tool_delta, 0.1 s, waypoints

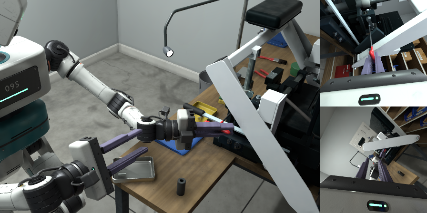R -32 548 637, 68 7 73, 31 88 -37, 36. L 241 663 844, 100 1 8, 1 -100 -2, 10. Camera 1632, 2 57 82, 100 -4 0

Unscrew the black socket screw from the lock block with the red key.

R500500500499500500500 L508522495441501447490
